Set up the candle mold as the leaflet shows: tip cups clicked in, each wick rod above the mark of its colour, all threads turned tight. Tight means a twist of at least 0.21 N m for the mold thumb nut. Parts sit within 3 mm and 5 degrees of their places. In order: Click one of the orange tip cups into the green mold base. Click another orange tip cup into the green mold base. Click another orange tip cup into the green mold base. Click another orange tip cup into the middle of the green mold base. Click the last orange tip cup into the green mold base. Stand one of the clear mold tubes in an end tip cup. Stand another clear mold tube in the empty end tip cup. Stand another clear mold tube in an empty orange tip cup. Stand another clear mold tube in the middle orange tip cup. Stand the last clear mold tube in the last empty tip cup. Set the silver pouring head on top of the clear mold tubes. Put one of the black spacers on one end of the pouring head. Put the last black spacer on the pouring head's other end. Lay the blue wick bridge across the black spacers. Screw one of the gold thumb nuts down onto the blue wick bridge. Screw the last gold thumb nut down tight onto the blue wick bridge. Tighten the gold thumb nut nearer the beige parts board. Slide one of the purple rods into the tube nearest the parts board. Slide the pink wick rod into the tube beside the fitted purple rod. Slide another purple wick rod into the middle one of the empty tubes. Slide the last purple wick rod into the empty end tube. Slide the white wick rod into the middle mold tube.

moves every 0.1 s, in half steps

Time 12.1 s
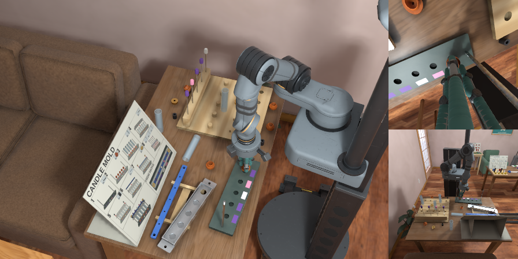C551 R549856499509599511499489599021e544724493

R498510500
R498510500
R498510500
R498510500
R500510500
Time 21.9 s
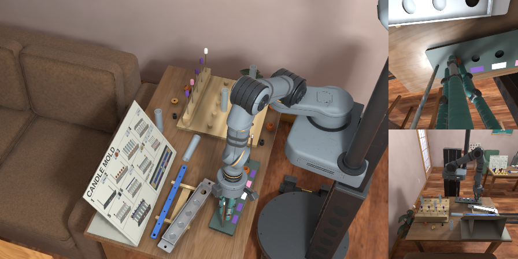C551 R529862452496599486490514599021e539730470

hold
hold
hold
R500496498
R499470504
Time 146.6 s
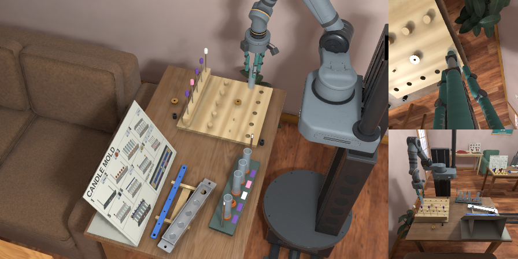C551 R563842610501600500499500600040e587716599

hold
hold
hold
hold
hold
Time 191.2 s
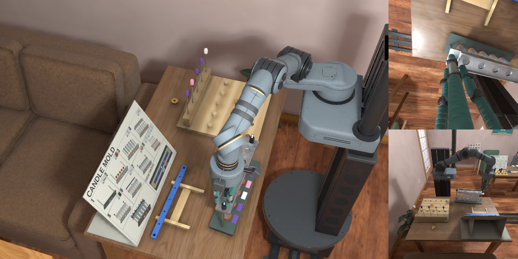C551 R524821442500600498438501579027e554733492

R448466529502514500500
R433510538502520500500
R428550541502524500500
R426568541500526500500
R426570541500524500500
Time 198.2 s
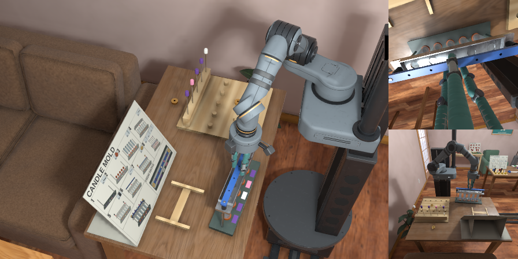C551 R540824475500600500486500599030e566722519

R500510500
R500510500498500500500
R500510500
R500508500
hold
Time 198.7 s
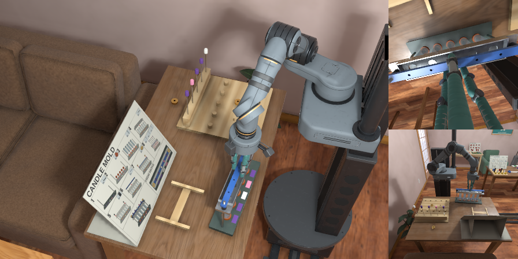C551 R540826475500600500486500599030e566723519

hold
R500502500
R500500500500500500514
hold
hold
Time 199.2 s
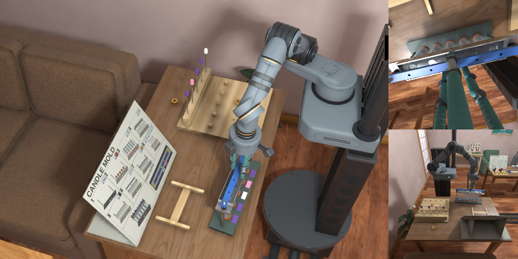C551 R540826475499600500486500599042e566723519

hold
R500494500
R500466502
R499436508
R502424534
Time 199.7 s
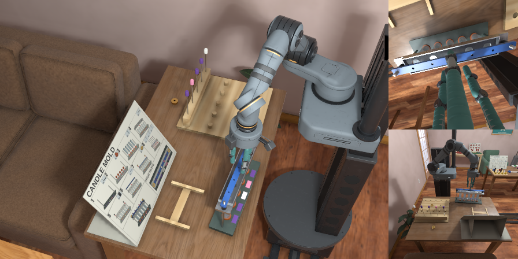C551 R540817477499600499486501599044e567719522

R504430558500498500497
R504458558500484500500
R504488550502470500500
R504510560502464500500
R503518577502462500500
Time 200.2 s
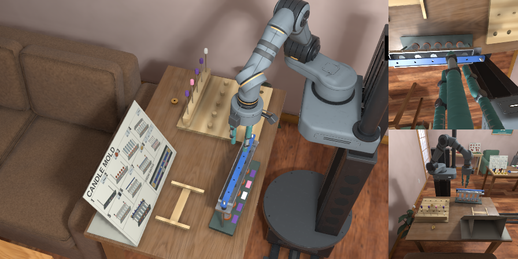C551 R541810491499600499468501595041e573711536

R505522592502462500500
R507526600502464500500
R507528600502464500500
R506526598502462500500e523498553
R507526600502462500500e519498550
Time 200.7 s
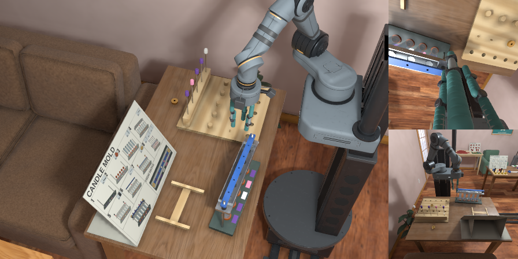C551 R542818521499600499433500574041e578709551

R507526602502464500500e514496546
R504526599502464500500
R504526599502462500500
R505526601502462500500
R507526602502462500500
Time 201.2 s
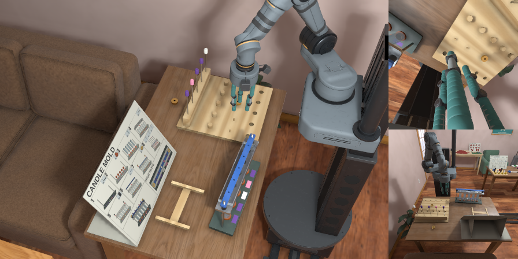C551 R544825549500600499411501546041e581708564

R507526600502462500500
R506526598502464502500
R505526590502462502500
R505526576502462502500
R502526560502464500500
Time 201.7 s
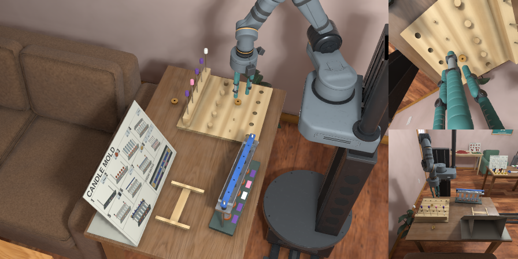C551 R546833573500600499401500512041e580710575

R502528548502466500500
R502542548502480502500
R503562552502494502500
R503574542
R501580528e461558521
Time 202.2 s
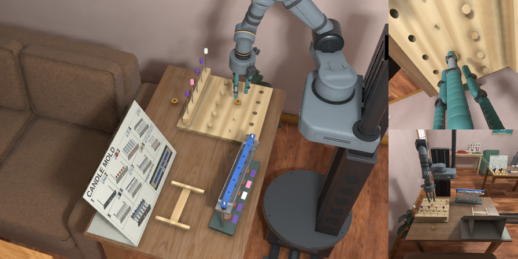C551 R547846584500600499400500499041e571719583

R498568512
R501550504
R500528500
hold
hold
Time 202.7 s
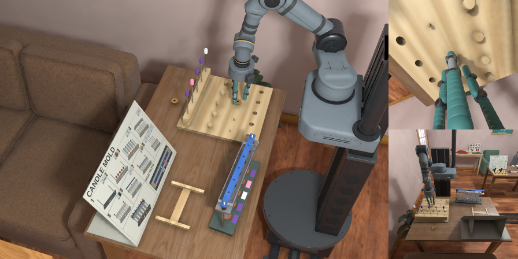C551 R547858586500600499400500499041e565728585

hold
R502512500502498500500
R502526500
R502528498
R502522500
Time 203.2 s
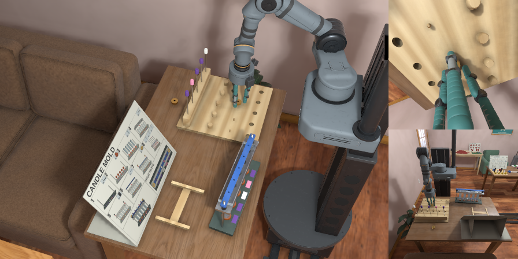C551 R547863586500600500400500498041e563731584

R502512500
hold
hold
R500500500500500500477
hold
hold
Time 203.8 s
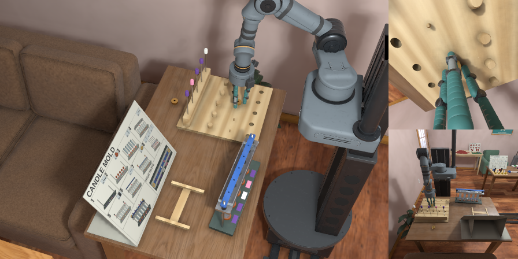C551 R547864586500600500400500498035e562733584

hold
hold
hold
hold
hold
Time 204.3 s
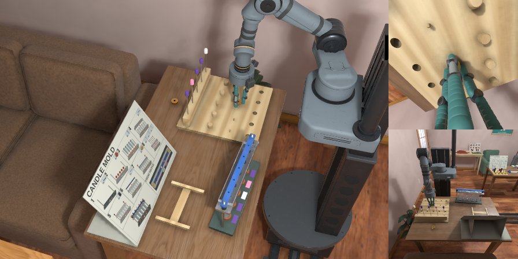C551 R547864586500600500400500498028e562733584

R493478481500492500500
R485456458500482500500
R477446433500474498500
R472446418500468498500
R469444414500466500500
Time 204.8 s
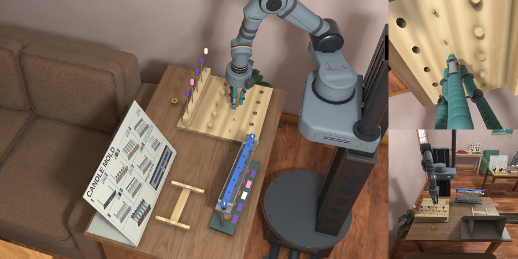C551 R543854575500600500401500483028e564724574

R471444414498466500500
R475444413498464500500
R481444412500464498500
R489444413500464498500
R497442411498464500500e526476463
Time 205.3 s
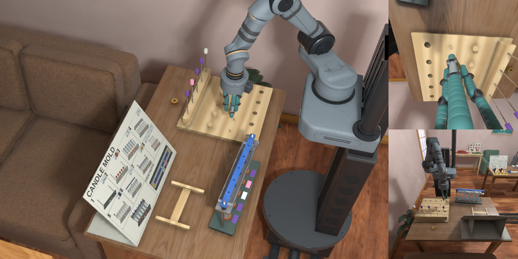C551 R536837548500600500415500448028e568714561

R512442415498464500500e532474470
R524442415498464500500e534476472
R532442415500466498500
R539442418500466498500
R545444419500464498500
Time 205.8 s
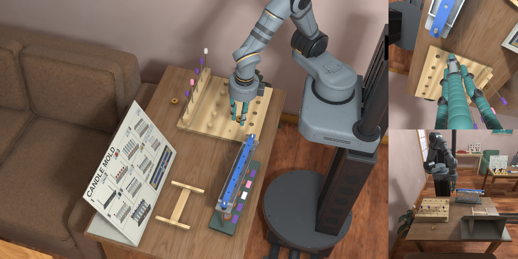C551 R543820525500600500437500422028e578707553

R546448423500466498500
R541460432498468498500
R535478443498472498500
R522508464500484498500
R509528482500496500500
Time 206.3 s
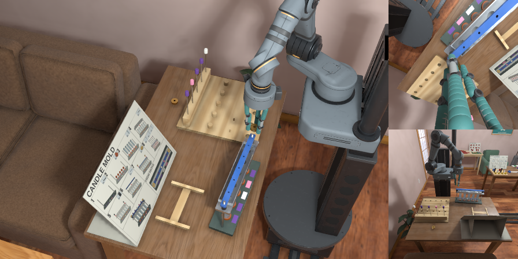C551 R553813509500600500460500408028e581705548

R503524493
hold
hold
hold
hold
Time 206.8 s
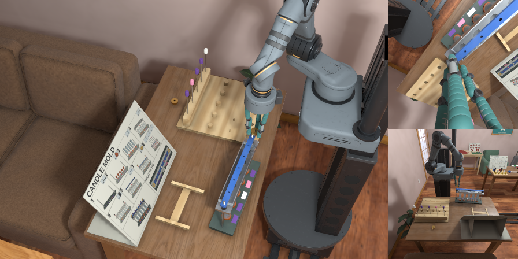C551 R554816508500600499460500408028e581706546

R498504502
R497506507
R495508509
R495508507502500500500
R495506507
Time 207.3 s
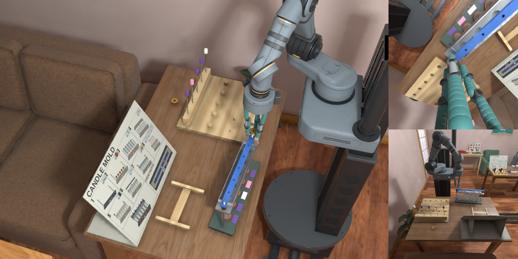C551 R553818509501600500460500408028e580706546

R496506503
R498510502
R500512500
R500510500
R500510500
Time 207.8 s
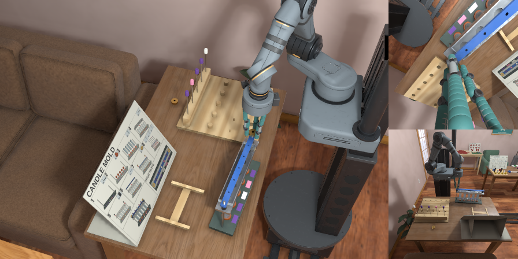C551 R552820510500600500460501408028e579707545

R500510500
R500510500
hold
R500500500
hold
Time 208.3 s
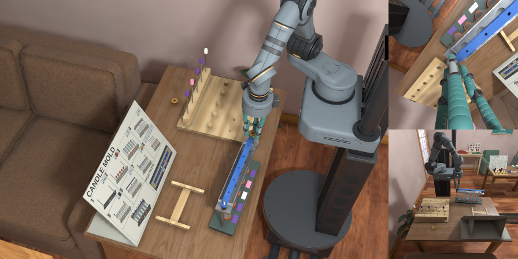C551 R552822510501600500460501408028e578708544

hold
hold
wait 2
R500500500500546500500
R500500500500592500500
R500500500500606500500
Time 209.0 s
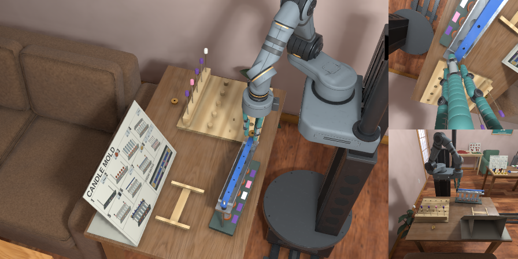C551 R552822510500600500431501428028e578708544

R500500500500608500500
R500500500500608500500
R500500500500606498500
R500500500500606498500
R500500500500608500500e509512503
